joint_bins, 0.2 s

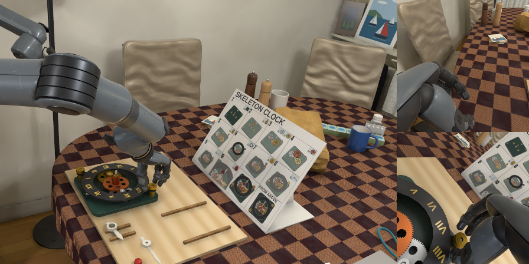R joints 90 83 -116 104 -113 23 -136, 542 -272 68, 1 -3 -100, 97 23 0, 31, tips 17 23 123, 26 71 124, 6 71 124, -13 40 67. L joints 75 94 -83 131 -127 46 -65, 496 167 175, 18 -51 -84, -87 -48 10, 13, tips 16 -26 123, 25 -67 125, 6 -43 74, -13 -40 67. Torso joints 618. Base. Camera -12 -1092 736, 59 68 -44, 79 -61 11

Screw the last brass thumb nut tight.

127 128 128 128 128 125 126 83 128 128 128 128 128 128 128 128 128 128 128 128 128 128 128 128 128 128 128 36 128 128 128 128 128 128 128 128 128 128 128 128 128 128 128 128
